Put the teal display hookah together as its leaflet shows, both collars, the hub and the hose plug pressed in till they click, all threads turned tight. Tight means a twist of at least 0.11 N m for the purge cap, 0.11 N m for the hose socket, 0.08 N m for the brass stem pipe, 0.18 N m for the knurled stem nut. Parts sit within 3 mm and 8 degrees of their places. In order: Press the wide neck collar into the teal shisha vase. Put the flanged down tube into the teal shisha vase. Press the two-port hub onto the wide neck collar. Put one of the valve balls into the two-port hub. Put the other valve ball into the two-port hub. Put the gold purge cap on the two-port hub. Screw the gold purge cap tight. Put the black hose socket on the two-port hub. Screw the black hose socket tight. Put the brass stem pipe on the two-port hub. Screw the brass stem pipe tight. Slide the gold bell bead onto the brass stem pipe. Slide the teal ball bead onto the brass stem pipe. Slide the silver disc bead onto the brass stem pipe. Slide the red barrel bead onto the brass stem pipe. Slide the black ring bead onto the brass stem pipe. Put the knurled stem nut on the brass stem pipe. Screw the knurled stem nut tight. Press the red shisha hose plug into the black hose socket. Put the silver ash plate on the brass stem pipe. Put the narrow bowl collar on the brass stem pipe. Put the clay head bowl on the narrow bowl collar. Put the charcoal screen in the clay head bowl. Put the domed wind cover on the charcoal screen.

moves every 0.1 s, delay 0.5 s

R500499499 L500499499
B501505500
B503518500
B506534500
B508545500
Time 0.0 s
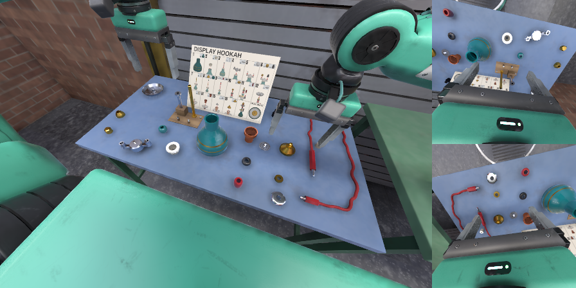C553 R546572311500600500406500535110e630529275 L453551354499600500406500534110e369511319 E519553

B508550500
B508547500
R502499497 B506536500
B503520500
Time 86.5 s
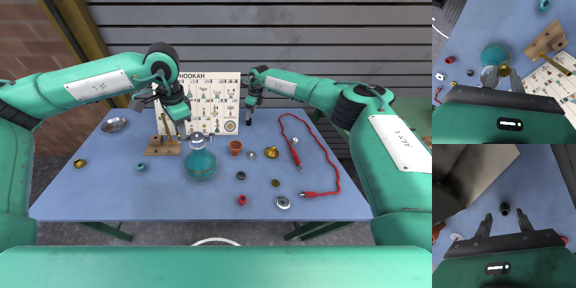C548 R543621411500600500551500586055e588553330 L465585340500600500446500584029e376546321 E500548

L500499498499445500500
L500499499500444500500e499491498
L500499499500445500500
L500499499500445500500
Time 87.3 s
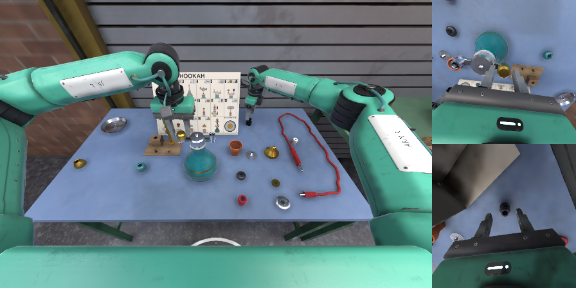C548 R543621411500600500551500586055e588553330 L465585340500600500401500485040e376541320 E500548

L500499499500445500500
L500499499500444500500e500491498
L501499499500444500500
L501499499500447500500
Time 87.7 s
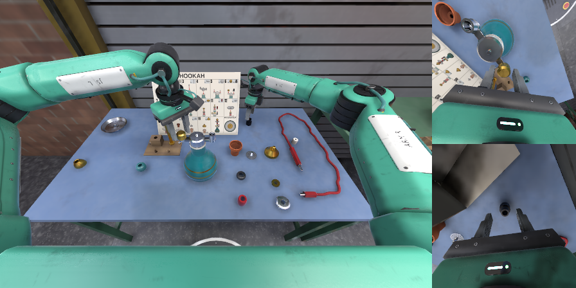C548 R543621411500600500551500586055e588553330 L465585340500600500444500417040e375537319 E500548

L500499499500456500500
L500499499501469500460e499494498
L500499499501494500500
L500499499500518500500
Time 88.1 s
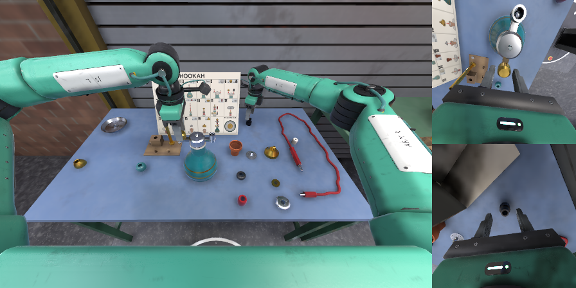C548 R543621411500600500551500586055e588553330 L465585340500600500522500402040e375534318 E500548

L500499499500534500500
L500499499500541500500
L500499499500544500500e500507502
L500499499500545500500
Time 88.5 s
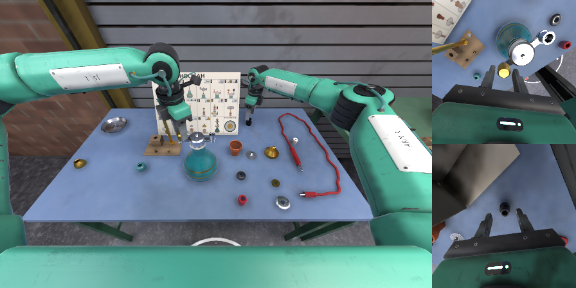C548 R543621411500600500551500586055e588553330 L465585340500600500560500420030e375532318 E500548

L500499499500545500500
L500499499500545500500
L500499499500545500500e500506502
L500499499500543500500
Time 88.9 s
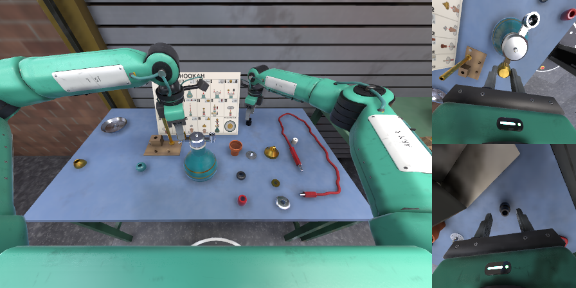C548 R543621411500600500551500586055e588553330 L465585340500600500508500400029e375535318 E500548

L500499499500535500500
L500499499500525500500
L500499499500520500500
L500499499500519500500
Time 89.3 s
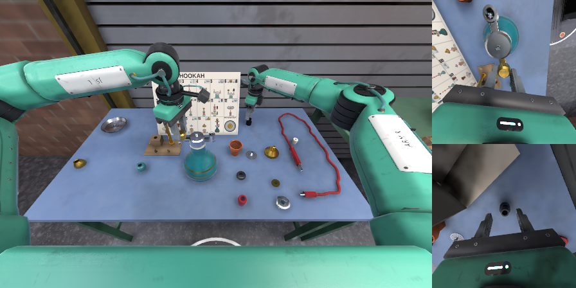C548 R543621411500600500551500586055e588553330 L465585340500600500445500416029e375538319 E500548

L500499499500518500500
L500499499500518500500
L500499499500519500500e499501500
L500499499500519500500
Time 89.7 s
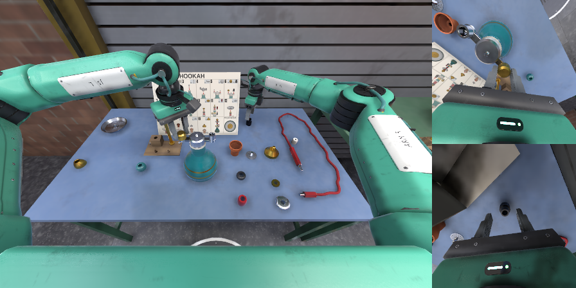C548 R543621411500600500551500586055e588553330 L465585340500600500416500446029e375540320 E500548

L500499499500518500500
L500499499500518500500
L500499499501519500500
L500499499501519500500
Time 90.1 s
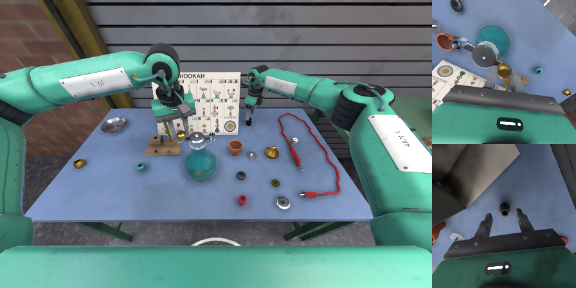C548 R543621411500600500551500586055e588553330 L465585340500600500404500472029e376541320 E500548

L500499499500519500500
L500499499500519500500
L500499499500519500500
L500499499500518500500e499501500
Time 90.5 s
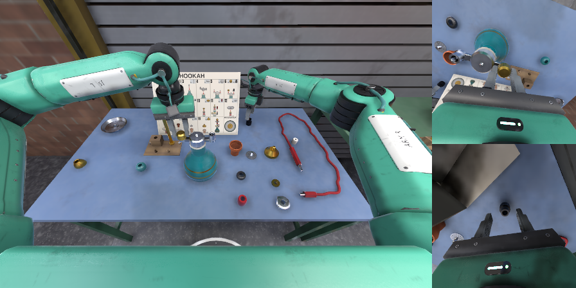C548 R543621411500600500551500586055e588553330 L465585340500600500400500499029e376542320 E500548

L500499499500514500500
L500499499500494500500
hold
hold
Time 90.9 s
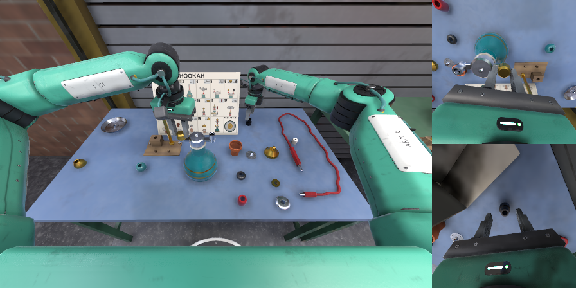C548 R543621411500600500551500586055e588553330 L465585340500600500404500527029e376543320 E500548

hold
hold
L500499499500505500500
L500499499500509500500
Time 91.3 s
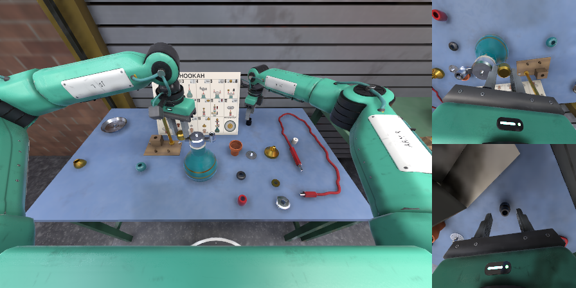C548 R543621411500600500551500586055e588553330 L465585340500600500404500528029e376543320 E500548

L500499499500512500500
L500499499500512500500
hold
L500499498500503500500
hold
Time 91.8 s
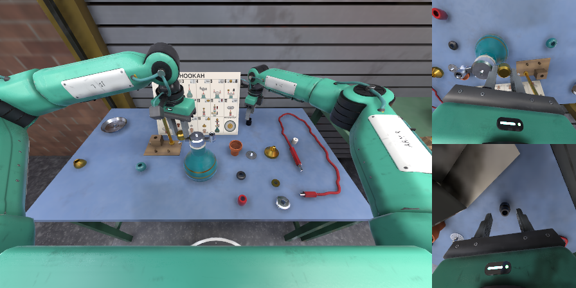C548 R543621411500600500551500586055e588553330 L465585340500600500406500534029e376543320 E500548

hold
R503510498 L500499498500500500511
R505521498
R504526498
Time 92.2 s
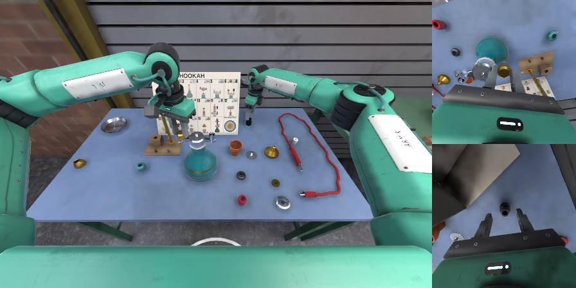C548 R543621411500600500551500586055e588553330 L465585340500600500410500543029e376544321 E500548

R501522499500500500460 L499497500
R500513499500500500460 L494488499500498500500
R500504499500500500460 L486480499500494500500
R500498499501500500470 L469483498500490500500
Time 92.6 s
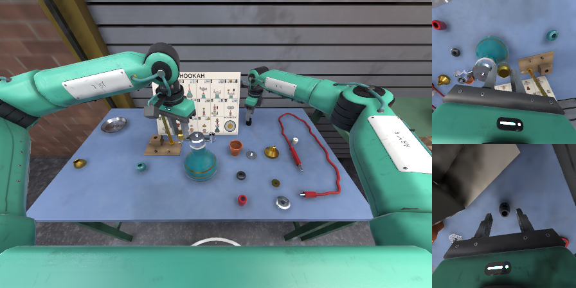C548 R544626411500600500551500586055e588555330 L465585340500600500410500544040e376544321 E500548

L455493499500487500500
R500498498500500500500 L452499499500482500500
R501497499 L457500499500477500500
R508488499 L459499499500473500500
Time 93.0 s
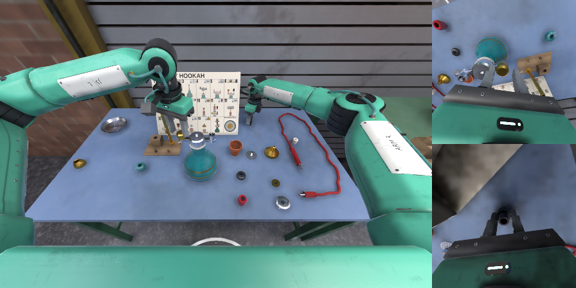C548 R544632411500600500551500586029e588559330 L462581340500600500408500540040e374542319 E500548

R517476499 L457499499500470500500e473501468
R526464498 L452499498500468501500
R530458496 L449498498500468501500
R521452493 L446499499500469500500
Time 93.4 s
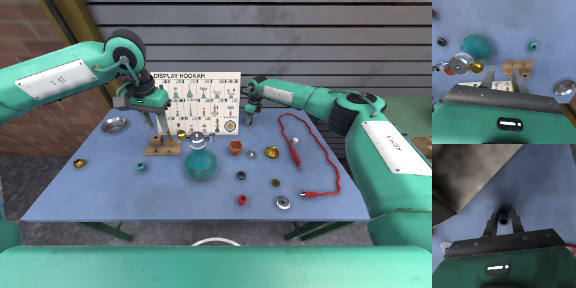C548 R545632411500600500551500586029e588558330 L444579340500600500401500515040e360544307 E500548

R508450490500499500500 L448499499500471500500
R496458486500492500500 L457499499500477500500
R489469484500484500500 L471499499500484501500
R486477481500476500500 L485499500500492501500
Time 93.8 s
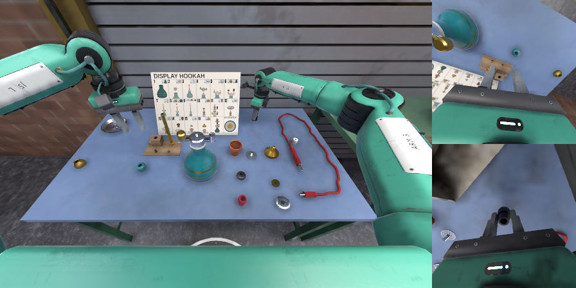C548 R554619410500600500552500586029e596552327 L423579340500600500405500469040e347545292 E500548

R483480479500471500500
R481482477499469500500
R479481476500468500500e500489498
R479481475500467500500
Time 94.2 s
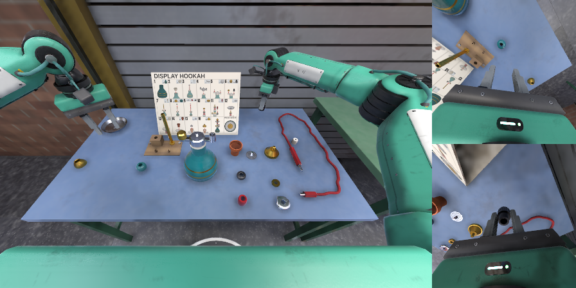C548 R554601405500600501541499591029e601543325 L405579341501600500421500439040e340548279 E500548

R479482475500468500500
R478483475500468500500
R478483475500467500500 L501499499
R478482475500468500500
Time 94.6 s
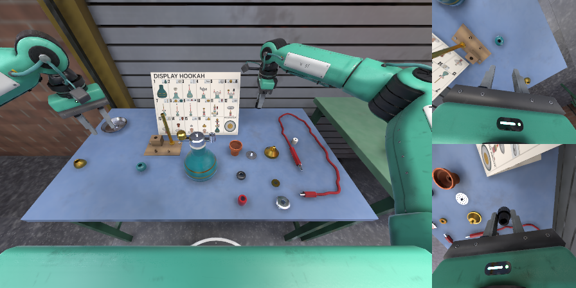C548 R545593396500600501497499600029e602539323 L404579341500600500422500437040e340548278 E500548

R478482475500468500500 L501499499500499500500
R479483475500468500500
R480484476499468500500
R480486477499468500500e492493502
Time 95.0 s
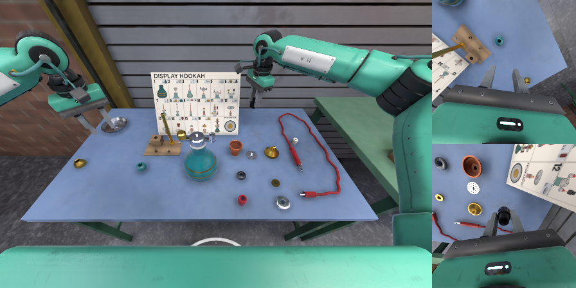C548 R536586387500600501451500587029e603536322 L404579341500600500422500437040e340548278 E500548

R480487476500467500500
R480488477500467500500
R481489478500468500500
R482491478500468500500
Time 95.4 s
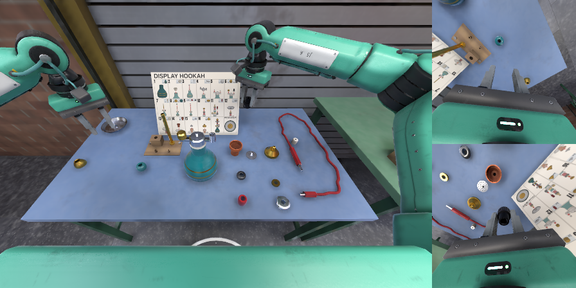C548 R526579377500600500416500555029e601533322 L404579341500600500423500437040e340548279 E500548

R482492478500468501500
R480494477500469501500
R478495475500470500500e487498505
R476497472500469500500e485497505
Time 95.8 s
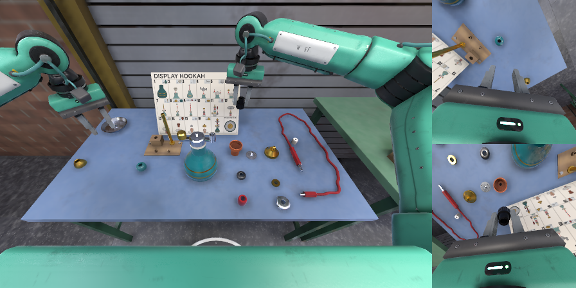C548 R517574368500600500400500509029e598531323 L404579341500600500423500437040e340548279 E500548

R475499471500468500500
R475504471500468500500
R476507472500469500500
R480508476500472500500
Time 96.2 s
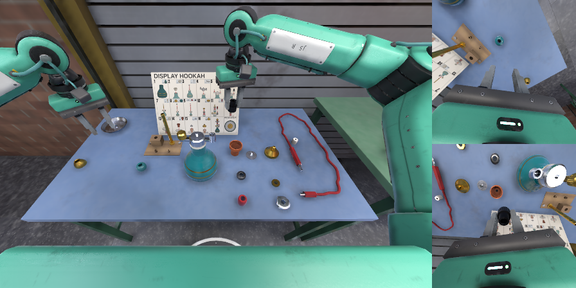C548 R508572358500600500407500464029e593531325 L404579341500600500423500437040e340548279 E500548

R485508482500478501500
R492505489500487501500
hold
hold
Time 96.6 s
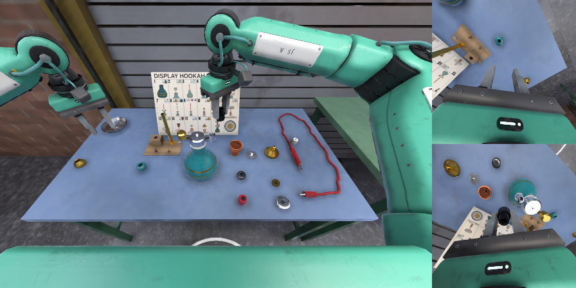C548 R497573347500600500433500425029e586532328 L404579341500600500423500437040e340548279 E500548

hold
hold
hold
L502498499
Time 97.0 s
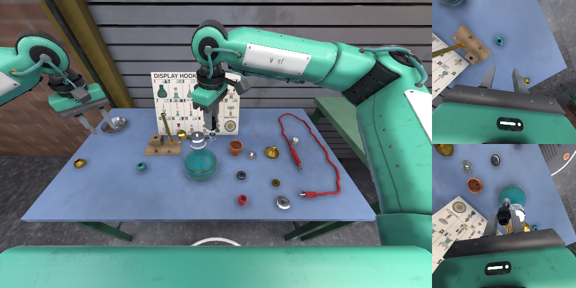C548 R492576342500600500451500413029e583534330 L404579341500600500423500437040e340548279 E500548

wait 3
R502505494
R502511490
R502512492
R501510496
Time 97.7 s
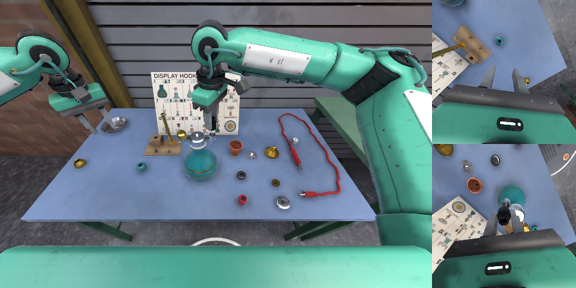C548 R492576342500600500451500413029e583534330 L404579341500600500423500437040e340548279 E500548

R501509499
R501508499
R501508499e501501500
R501506499e500501500
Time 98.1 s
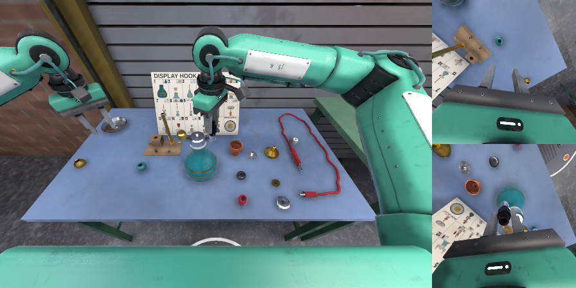C548 R492579340500600500451500413029e584536330 L404579341500600500423500437040e340548279 E500548

R501503499 Le500498500
hold
hold
hold
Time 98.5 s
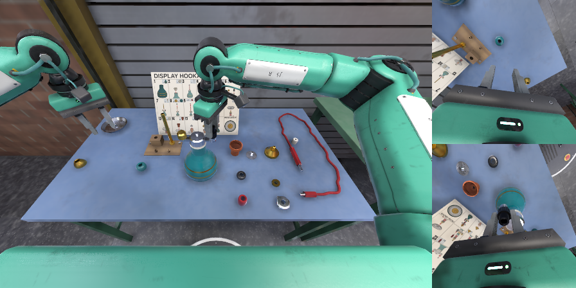C548 R493583339500600500451500413029e584537330 L404579341500600500423500437040e340548279 E500548

R500500499500504500500
R500500499500508500500
R500500499500513500500
R501500499500518500500
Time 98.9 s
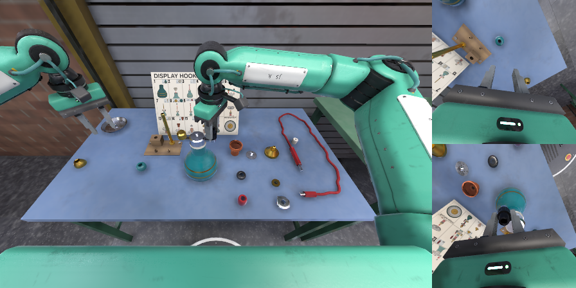C548 R493584340500600500451500413029e584537330 L404579341500600500423500437040e340547279 E500548

R501500499500527500500
R500500499500535500500
R500500499499545500500
R500500499499553500500e500490498
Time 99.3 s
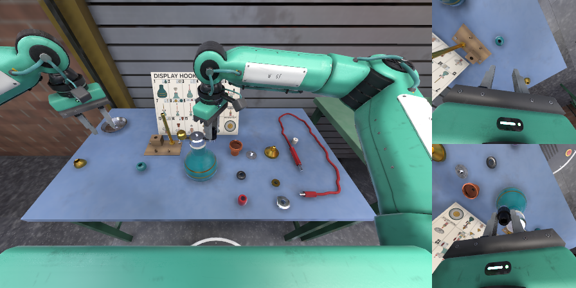C548 R492584340500600500442501419029e584537330 L404579341500600500423500437040e340547279 E500548

R500500499500556500500
R500500499500556500500
R500500499500556500500
R500500499500557500500e500489497
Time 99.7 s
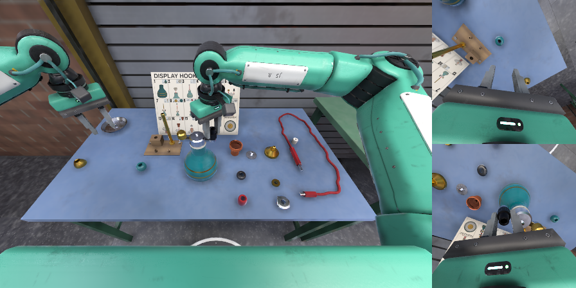C548 R493584340501600500410501457029e584535330 L404579341500600500423500437040e340547279 E500548

R500500499500556500500
R500500499500556500500e499486496
R500500499500556500500
R500500499500557500500
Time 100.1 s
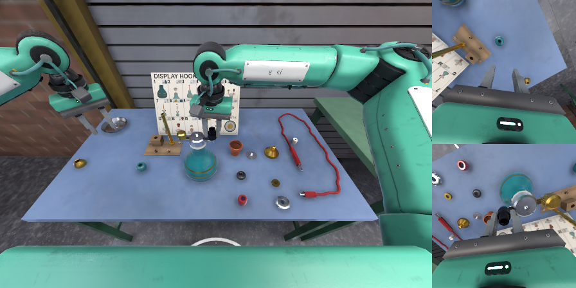C548 R493584340501600500407501537029e584530328 L404579341500600500423500437040e340547279 E500548

R500500499500556500500
R500500499500556500500e497485495
R500500499500556500500
R499500499499556500500
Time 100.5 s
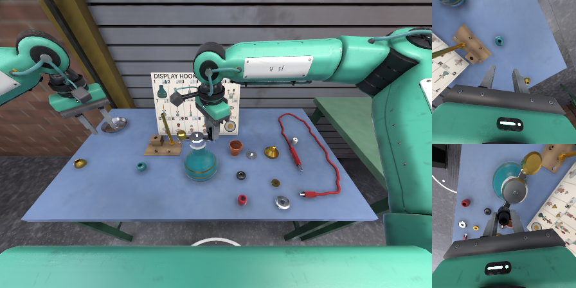C548 R493584340500600500465500593029e584524327 L404579341500600500423500437040e340547279 E500548

R499501499499556500500
R499501499500556500500e495483493
R500501499500556501500
R500501499500557500500 L500499499
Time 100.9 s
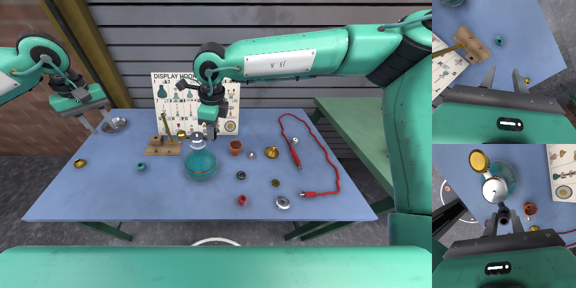C548 R493584340500600501545499589029e583518324 L404579341500600500423500437040e340547279 E500548

R500501499500556500500
R499501499500556500500e491481491
R499501499500556500500
R499501499500554500500
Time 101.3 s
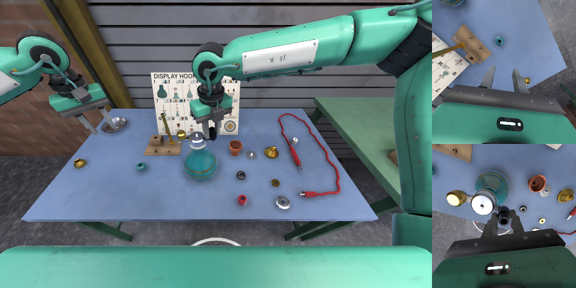C548 R493584340500600500596500527029e582511322 L404579341500600500423500437040e340547279 E500548

R500501499500541500500
R500501499500527500500
R500501499500520500500
R500501499500519500500
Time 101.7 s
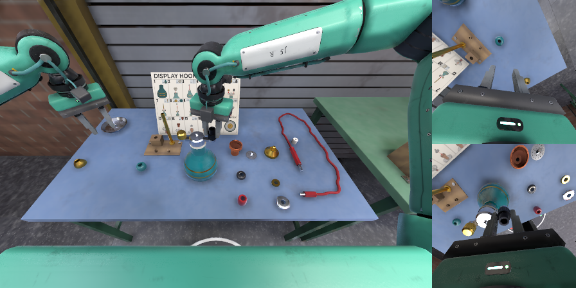C548 R493584340500600500585500448029e578502318 L404579341500600500423500437040e340547279 E500548

R500501499500518500500
R500501499500519500500
R500501499500522500500
R500501499500524500500
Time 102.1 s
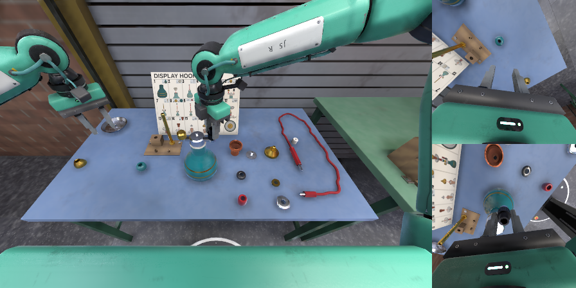C548 R493584340500600500551500414029e576497315 L404579341500600500423500437040e340547279 E500548

R500501499500516501500
R500501499500506500500
hold
hold
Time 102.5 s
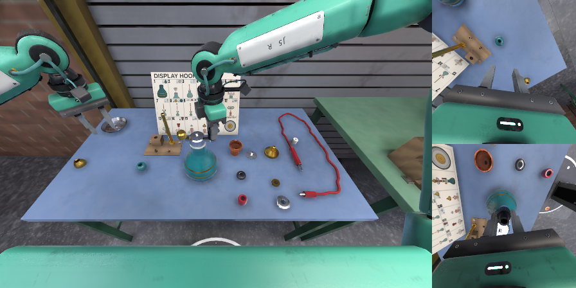C548 R493584340501600500524500403029e574494313 L404579341500600500423500437040e340547279 E500548

hold
R501499499500500500500
hold
hold
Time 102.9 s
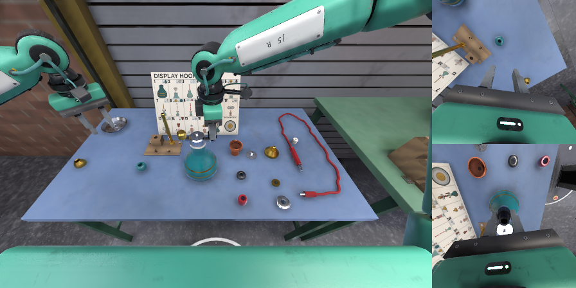C548 R493584340501600500509500400029e573492311 L404579341500600500423500437040e340547279 E500548

hold
R500500499500488501511
R500501499500475501500
R500501499500462500500
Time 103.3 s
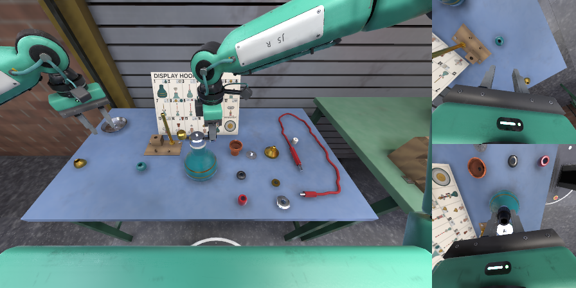C548 R493584339501600500509500400029e573492311 L404579341500600500423500437040e340547279 E500548

R501500499500452500500
R501499499500448500500
R501499499500447500500
R500499499500447501500e506519510
R501499499500447501500
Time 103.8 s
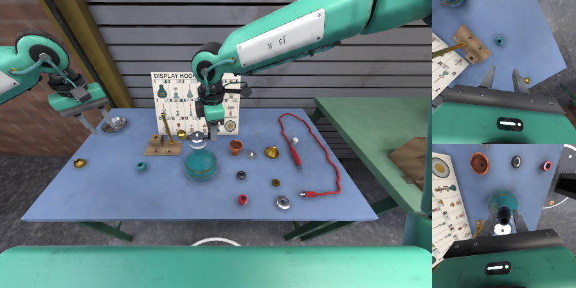C548 R493584339500600500532500405040e576496314 L404579341500600500423500437040e340547279 E500548

R501499499501446500500
R501499499501446500500
R501499499500447501500
R501500499500447501500e504517508
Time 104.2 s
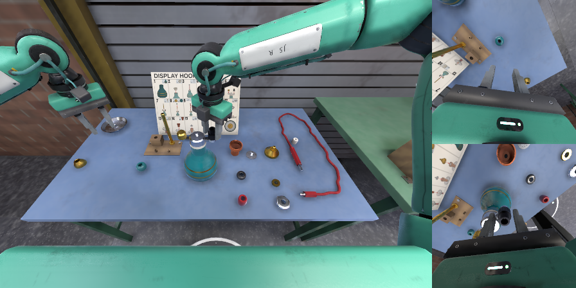C548 R492584339501600500589499454040e579505319 L404579341500600500423500437040e340547279 E500548

R501500499501447500500
R501499499501446500500
R501499499500447500500
R501499499500447500500e501514505
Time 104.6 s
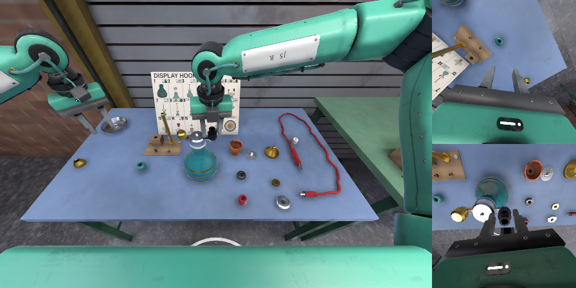C548 R492584339501600500595499531040e582513322 L404578341500600500423500437040e340547279 E500548

R501499499500446500500
R501499499500447500500
R501499499500447501500e501514505
R501500499500447501500
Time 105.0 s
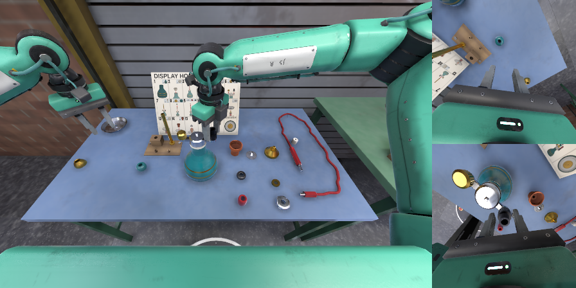C548 R493584340500600500546499589040e584520325 L404579341500600500423500437040e340547279 E500548

R501500499500447500500
R501500499500447500500e498513504
R501499499500446500500
R501499499501447501500
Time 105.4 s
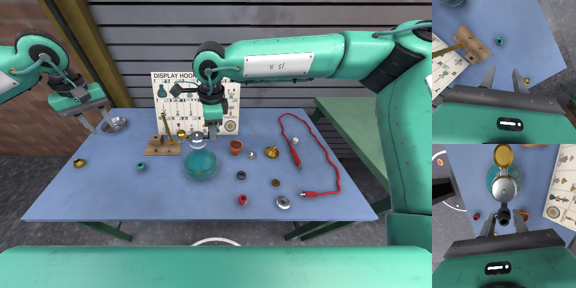C548 R493584340500600500469500595040e584525327 L404579341500600500423500437040e340547279 E500548

R501499499501447501500e500511503
R501499499500449500500
R501499499500458500500
R501499499500471500460
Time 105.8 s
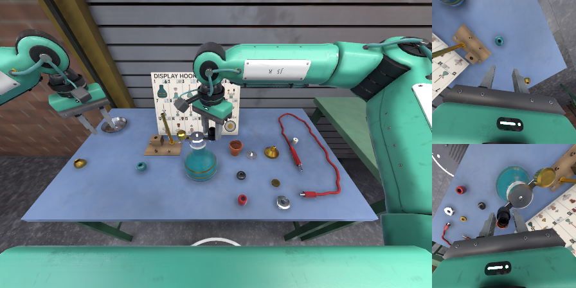C548 R492584339500600500411500546040e584530328 L404579341500600500423500437040e340547279 E500548

R501499499500495500500
R501499499500518500500
R501499499500537500500e499491498
R500499499500548500500
